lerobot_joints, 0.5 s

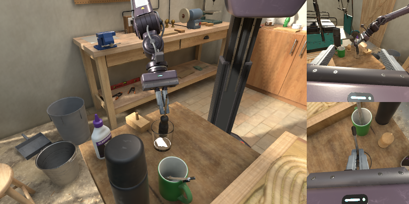R joints 27 82 -57 104 -24 -7 77, 511 -362 170, 58 24 -78, 37 -93 -1, 5. L joints -6 53 -4 125 -43 25 -133, 414 76 382, 25 -96 -10, -97 -25 2, 110. Torso joints 852. Camera 945 -322 486, -82 -14 -55, -16 99 -2
{"right_j1.pos": 27.4, "right_j2.pos": 82.4, "right_j3.pos": -57.2, "right_j4.pos": 104.4, "right_j5.pos": -23.6, "right_j6.pos": -6.8, "right_j7.pos": 77.4, "right_grip.pos": 5, "left_j1.pos": -6.1, "left_j2.pos": 53.2, "left_j3.pos": -4.2, "left_j4.pos": 125.1, "left_j5.pos": -42.8, "left_j6.pos": 25.1, "left_j7.pos": -132.6, "left_grip.pos": 100, "t1.pos": 851.5}

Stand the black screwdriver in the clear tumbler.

{"right_j1.pos": 33.2, "right_j2.pos": 76.0, "right_j3.pos": -61.8, "right_j4.pos": 98.1, "right_j5.pos": -29.9, "right_j6.pos": -8.6, "right_j7.pos": 76.2, "right_grip.pos": 33, "left_j1.pos": -6.2, "left_j2.pos": 53.2, "left_j3.pos": -4.0, "left_j4.pos": 125.3, "left_j5.pos": -42.8, "left_j6.pos": 25.1, "left_j7.pos": -132.6, "left_grip.pos": 100, "t1.pos": 851.2}
